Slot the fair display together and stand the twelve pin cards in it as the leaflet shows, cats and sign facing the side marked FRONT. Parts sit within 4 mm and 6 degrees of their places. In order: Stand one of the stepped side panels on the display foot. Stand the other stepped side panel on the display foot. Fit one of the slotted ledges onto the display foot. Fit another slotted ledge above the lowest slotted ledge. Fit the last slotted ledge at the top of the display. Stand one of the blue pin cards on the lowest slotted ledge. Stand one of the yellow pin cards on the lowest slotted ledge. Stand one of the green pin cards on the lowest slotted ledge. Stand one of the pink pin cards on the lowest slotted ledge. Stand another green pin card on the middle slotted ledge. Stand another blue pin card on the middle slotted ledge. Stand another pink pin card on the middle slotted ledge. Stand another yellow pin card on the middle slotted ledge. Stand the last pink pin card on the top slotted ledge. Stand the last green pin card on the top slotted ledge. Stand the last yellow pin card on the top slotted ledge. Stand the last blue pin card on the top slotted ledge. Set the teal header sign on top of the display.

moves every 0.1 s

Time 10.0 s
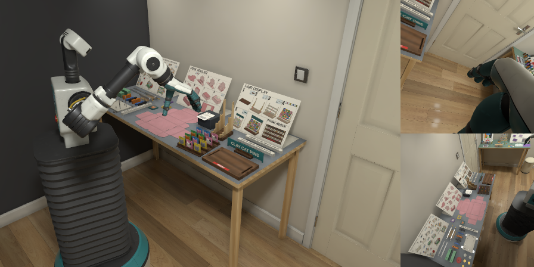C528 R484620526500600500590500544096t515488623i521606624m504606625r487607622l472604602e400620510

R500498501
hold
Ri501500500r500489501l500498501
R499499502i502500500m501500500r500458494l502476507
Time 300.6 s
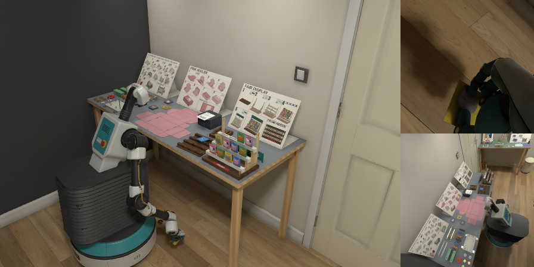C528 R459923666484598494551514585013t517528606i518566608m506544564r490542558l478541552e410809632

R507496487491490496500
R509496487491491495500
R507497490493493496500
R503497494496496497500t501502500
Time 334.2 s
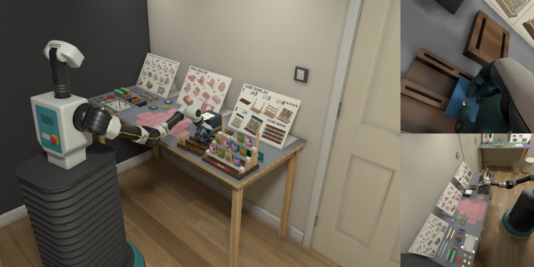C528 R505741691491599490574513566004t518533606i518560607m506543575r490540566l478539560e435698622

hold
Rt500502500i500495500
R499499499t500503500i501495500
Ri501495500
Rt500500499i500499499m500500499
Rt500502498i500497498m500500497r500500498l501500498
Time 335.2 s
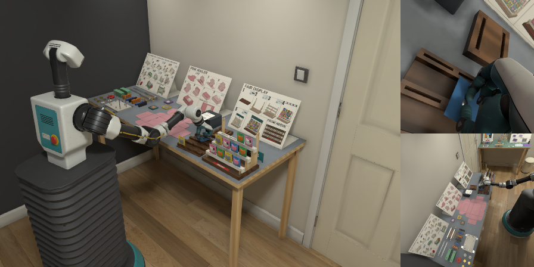C528 R505741691492599490574513566000t518534606i519556608m506544570r490540563l479539557e435698622

Rm500500497r500500497
Rm500500497r500500497l500500498
hold
Rm500500497r500501498l500501498
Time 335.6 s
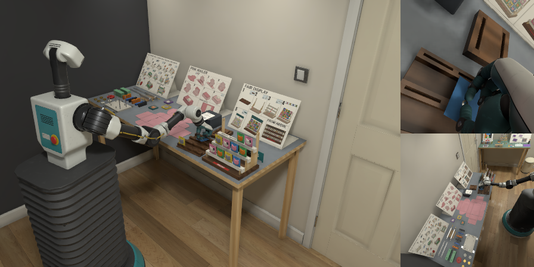C528 R505741691492599490574513566000t518534606i519556608m506544567r490540560l479539554e435698622

R498497500
R498496499
R498493500m500501499r500501499l500501499
R499490500
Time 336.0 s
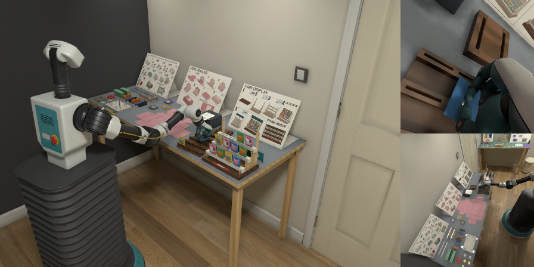C528 R505741690491599490574513566000t518534606i519556608m506544564r490541558l479541553e435698622

R499487500
R499487499
R499487499
R499488499
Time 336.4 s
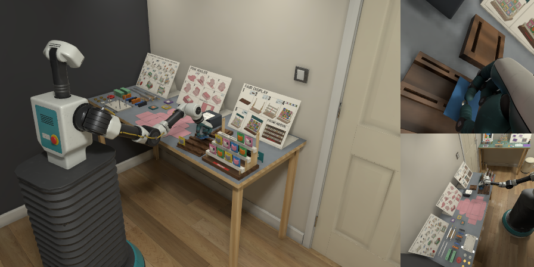C528 R505737690492599490574513566001t518534606i519556608m506545564r490542558l478541552e436697623

hold
hold
hold
R496497493500501499500
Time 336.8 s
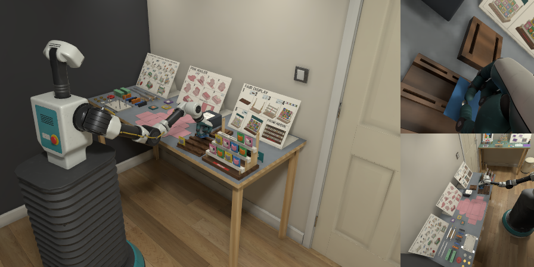C528 R505735690492599490574513566001t518534606i519556608m506545564r490542558l478541552e436697623

R492497485501502498500
R487496474503503497500
R484496465504504496500
R481495457505505495500
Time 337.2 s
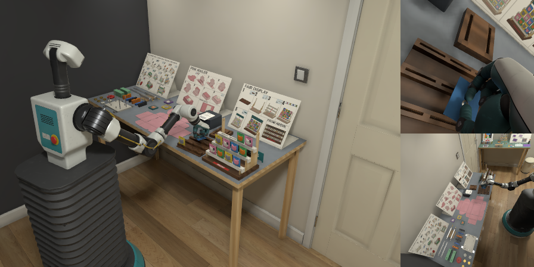C528 R500734680496600494577507563001t518534606i519555608m506545564r490542558l478541552e432708615

R479495453505505495500
R479497455505505495500
R482501462504505496500
R488507475503503497500
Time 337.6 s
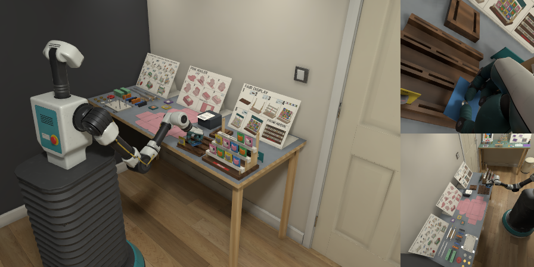C528 R493734664502600501582497558001t518534606i519555608m506545564r490542558l478541552e426722598

R494511488501501499500
R498509497
hold
hold
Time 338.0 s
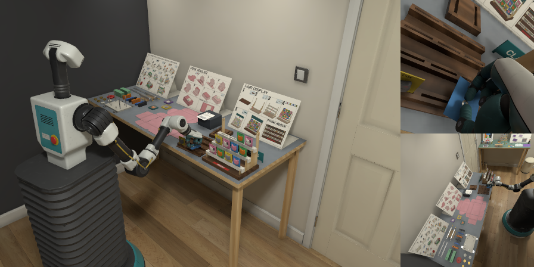C528 R493738663503600501582497558001t518534606i519555608m506545564r490542558l478541552e424724594

hold
hold
R498502499500500501500
R498506499
R498508499
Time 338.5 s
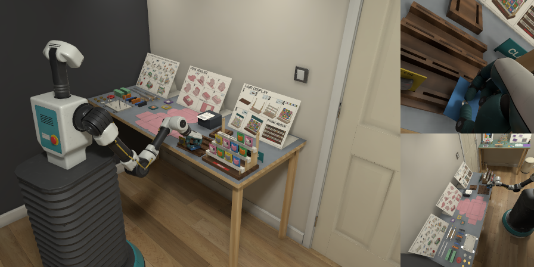C528 R493739663502600501582498558001t518534606i519555608m506545564r490542558l478541552e424724593

R499506500
R499502500500500500500
R499500500
hold
hold
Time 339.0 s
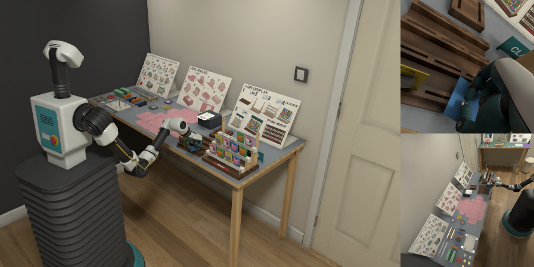C528 R493741663502600501582498558001t518534606i519555608m506545564r490542558l478541552e424724593

R499497500t500502499i500498499
Rt500501500i500499500
Rt500498500i500502500
Rt500495501i500505500
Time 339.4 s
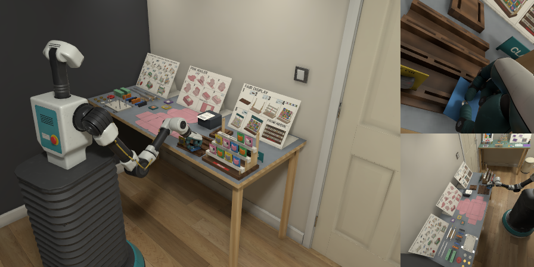C528 R493741663502600501582498558001t518534606i519556608m506545564r490542558l478541552e424724593

Rt500495500i499508500m500499503r500500502l500500502
Rt500498500m500499506r500499504
Rm500499507l501497503
R498493500m500500506r500500504l501498503
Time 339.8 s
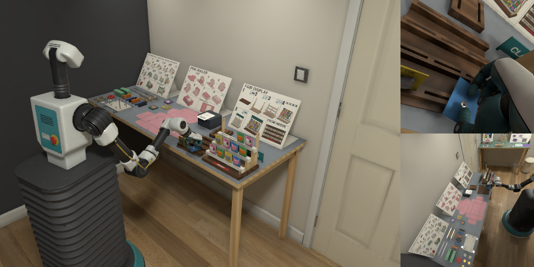C528 R493741663502600501582498558008t518530606i518563608m506543570r490541561l478540554e424724593

R498484499m500500504r500501503l500499503
R499477500r500500502l500500502
R499475500r500500502l500500502
R499481500m500500501
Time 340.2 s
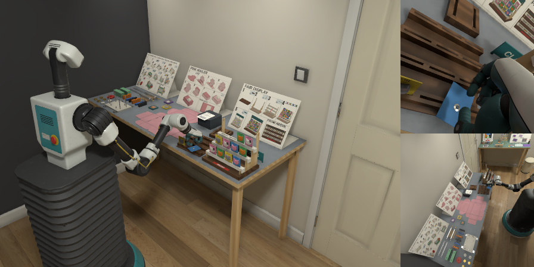C528 R493734663502600501582498558008t518530606i518564608m506543573r490541564l479539558e425723595

R499489499r500500502l500500502
Rr500499501
hold
hold
Rt500499501i500501502m500500501
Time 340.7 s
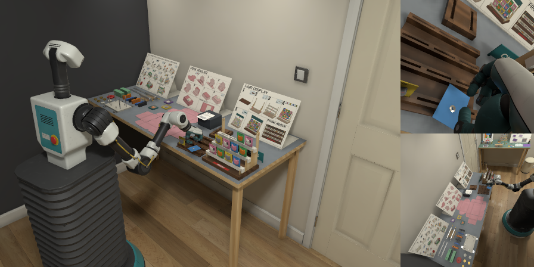C528 R493732663502600501582498558008t518530606i518564608m506543574r490540566l478539560e426722595

Rt500493509i499509511m499501512
Rt501478517i500525517m498513533
Rt498466515i503534513m499542546
Rt499469507i504528504m501554536
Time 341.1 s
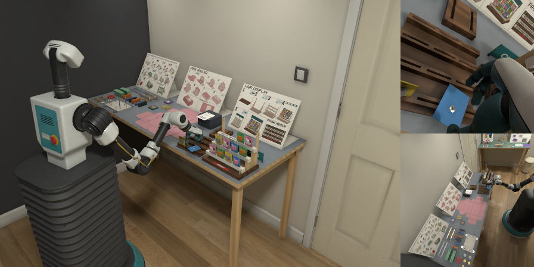C528 R493732663502600501582498558065t517502624i519596626m504569618r490540566l478539560e426722595

Rt498480500i506513499m502547515
Rt498490498i504506498m501526502
hold
Ri501503500m500504500
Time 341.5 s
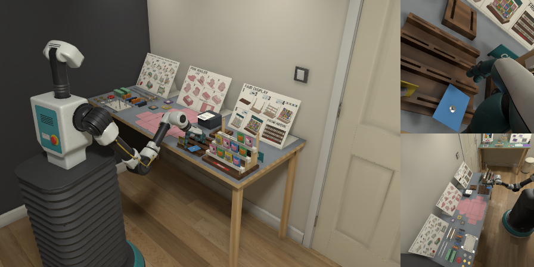C528 R493732663502600501582498558096t515488623i524605624m506605625r490540566l478539560e426722595

Rt500501501i500500501m500499500
R495495503500499500500t500518502i500483502m500488500
R489492508501496500500i500484501
R479486517502493500500m500488500
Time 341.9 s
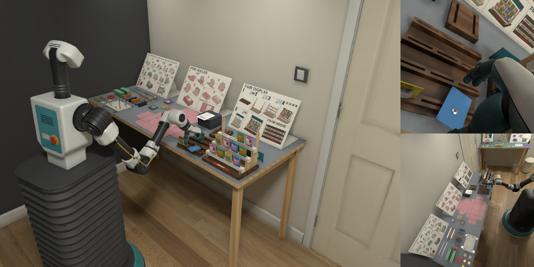C528 R491730665502600502580498560074t515504625i524590626m506595625r490540566l478539560e425722597

R470481524503489501500t500509499i500491499m500488500
R464476530504487501500t500512500i500488500m500488500
R462475531505486501500t500513500i500487500m500488500
R469485524504488501500t500511500i500488500m500488500
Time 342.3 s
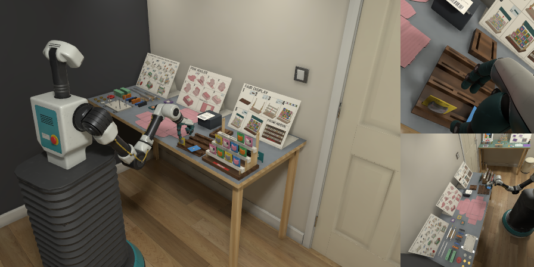C528 R477722676500600507569495572046t515517625i524577625m506580625r490540566l478539560e418721606

R480498515503492501500t500509500i500488500m500488500
R491506506t500509500i500488500m500488500
Rt500510500i500490500m500488500
R499500500t500509500i500495500m500495500
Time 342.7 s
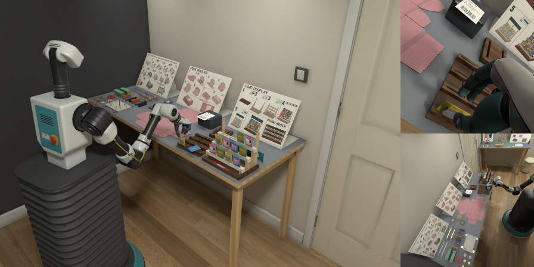C528 R474724679498600509565494576020t515528625i524563625m506564626r490540566l478539560e415721608

Rt500504500i500497500m500495500
Rt500501499m500498499
R499499500t500501500m500499500
R499505500t500506498i500498499m500498499r500500499l501500499
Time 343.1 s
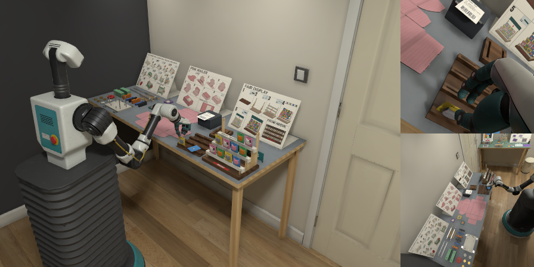C528 R474724679498600509565494576015t515532624i524561625m506562625r490540566l478539560e415721608

R500511500t500504500i500495500m500496500r499500500l501500500
R500514500t500504500
R500512500i500496501m500496501r500500501
R499507500t500503500i500495500m500496500
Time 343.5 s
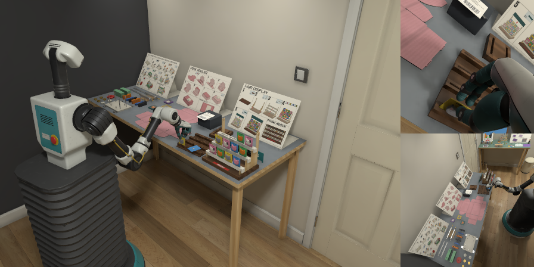C528 R475730679498600509565495576005t515537624i524556626m506557626r490540566l479539560e414722606

R499502500t500503500i500494500m500495500
Rt500504501m500495500
Rt500504500m500495500
Rt500502499i499497499m500500499
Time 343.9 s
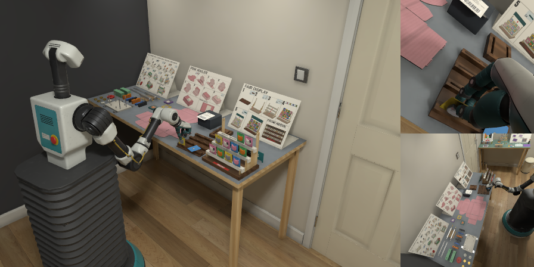C528 R475730679498600509565494576000t515539625i524552626m506552626r490540566l479539560e414723605

Rt500506497i499495498m500499498r500500498l500500498
Ri499496498r500500497l500500497
R498497499t501507498i499495499m500497499r500500497
R498495499r500500497l501500497
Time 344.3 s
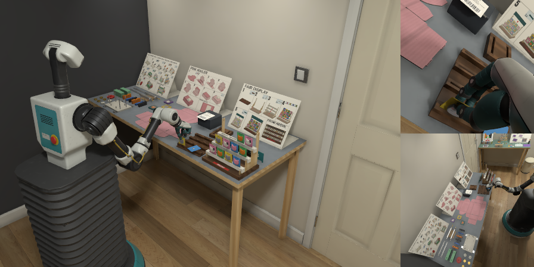C528 R475730679498600509565494576000t515539624i524551626m506552625r490540563l479539557e414723605

R498492499r500500497
R498490499r500500497l501501498
R498488499
R498487499
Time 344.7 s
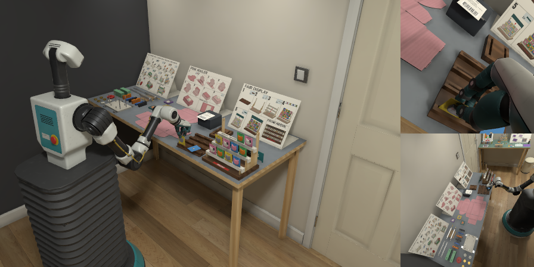C528 R474727679498600509565494576000t515539624i524551626m506552625r490540560l479540554e414722606

R499486500r500501498l500501499
R499486500
R499488500
Rr499501499l500500499
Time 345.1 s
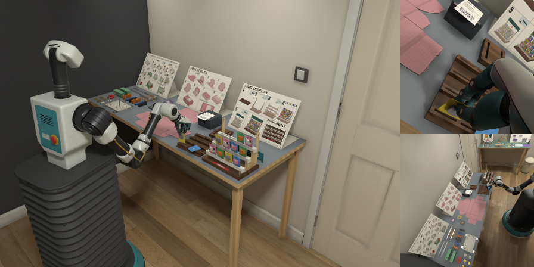C528 R474722679498600509565494576000t515539624i524550626m506552625r490541559l479541553e415721608

hold
hold
R506494496t501510497m500497499
R515489492499501499500t501511496i498495498r500501499l500501499
R528482487499502499500m500496498
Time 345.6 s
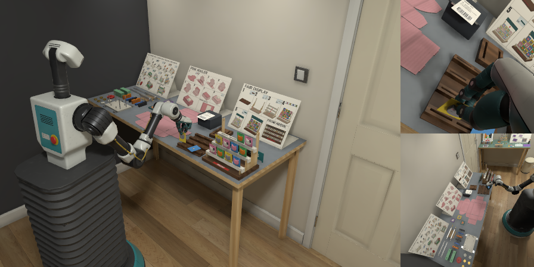C528 R477721677499600508565494575000t515539624i524551626m506552625r490542558l478541552e418720607

R537477483499503499500r500501498l500501499
R545472479499503499500
R547470478499503498500
R548469478499503498500
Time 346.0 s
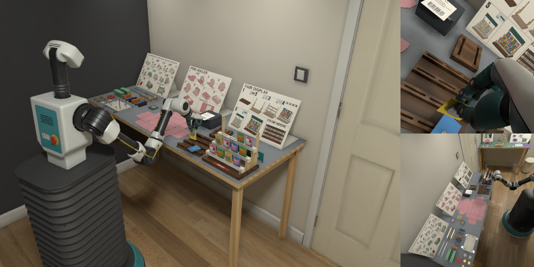C528 R493712670500600507568495573000t515539624i524551626m507552625r490542556l478542551e435714602

R548469478499503498500
R548469478499503499500
R548470477499503498500
R548470477499504498500
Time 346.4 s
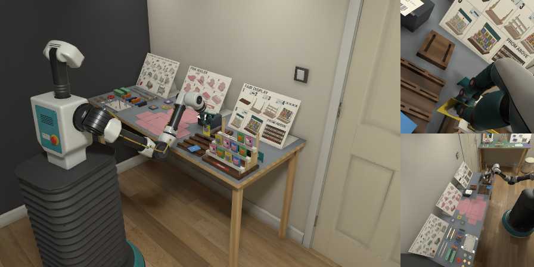C528 R513701662502600505571495570000t515539624i524551626m507552625r490542556l478542551e451703597

R547470478499504498500
R548469478499503498500
R547473478498503498500
R546487478498503498500
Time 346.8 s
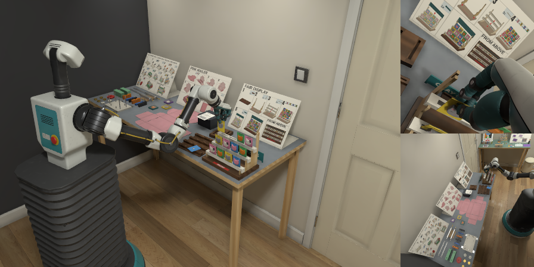C528 R532690653504600503574495567000t515539624i524551626m507552625r490542556l478542551e461690596

R541503480499503498500
R527516487
R513518493
R502512498
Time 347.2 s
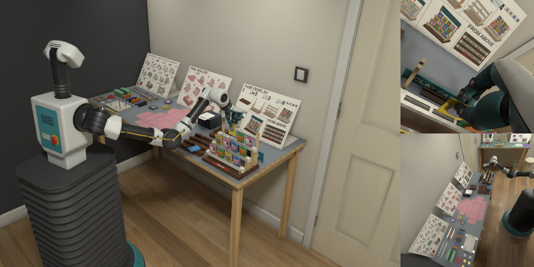C528 R544694647505600502575495565000t515539624i524551626m507552625r490542556l478542551e464686594

R499504500
hold
hold
hold
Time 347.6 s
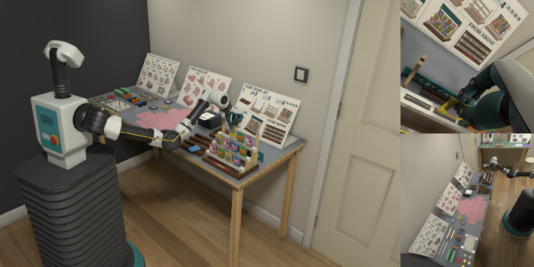C528 R544696647506600502575494565000t515539624i524551626m507552625r490542556l478542551e464687594

R498499499500501498500
R497500499501501497500
R497501499
R498502499
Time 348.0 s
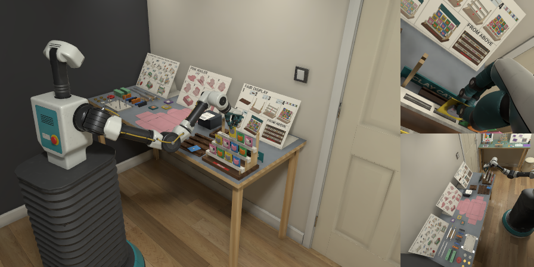C528 R544697647508600503576492565000t515539624i524551626m507552625r490542556l478542551e463689592

R499502499
R498503500t502511497i499496499m499495498r500501499l500500499
R497501500
R496499502
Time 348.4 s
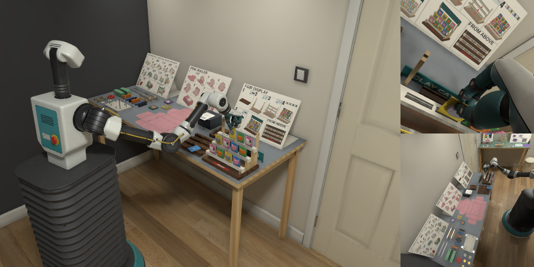C528 R544698647508600503576492565000t515540624i524552626m506552625r490543556l478542551e463690592

R496498502
R496498502
R499499499503500502500
R501500497505500505500
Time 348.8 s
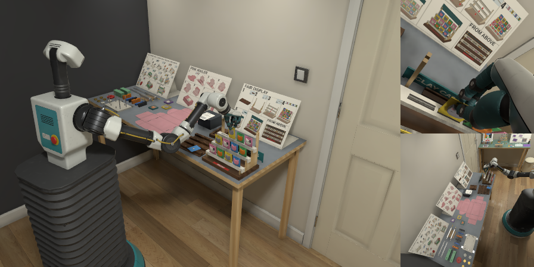C528 R543699648507600505576492565000t515540624i524551626m506552625r490543555l478542550e463690592

R503502495506500506500
R502504495505500505500
R501505496504500503500
R500504497503500502500
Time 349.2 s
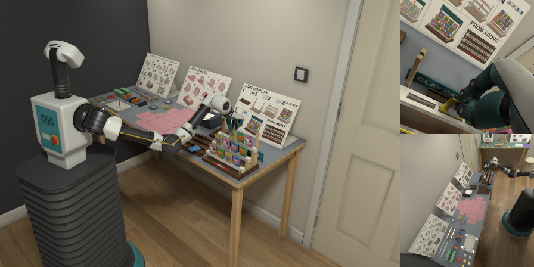C528 R545701647501599511576492564000t515540625i524551626m506552625r490543555l478542550e464689588

hold
R499500499
hold
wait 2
R498498500t501505498i500498499m500497498
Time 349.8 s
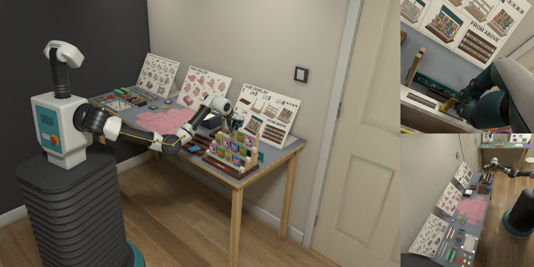C528 R545701647500599512576492564000t515540625i524551626m506552625r490543555l478542550e465689587

R498497499t500499500i500501500m500499500
Rt500498500i500502500m500502500
Rt500496500i499504500m500504500
Rt500492500i500513501m500509500r500499502l500499501
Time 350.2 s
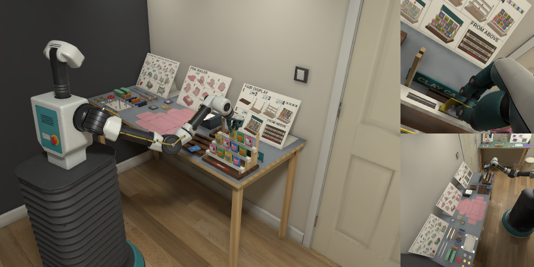C528 R545701646500599512576492564002t515537625i524553626m506554625r490543555l478542550e465689587

Rt500494500i500509500r500496504l501498505
Rt500498500r500499505l501499504
R499497500i500500499m500501500r500499503l501499505
R499490500r500501505l501499504
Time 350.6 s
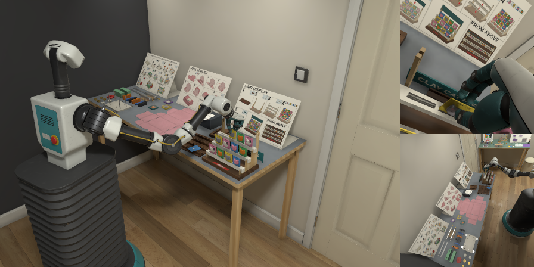C528 R545701646500599512576492564015t515532625i524562626m506561625r490541560l478540555e465689587

R498482500500500499500l501499504
R495473499504500495500
R490470499507501489500r500500502
R475482499509501487500
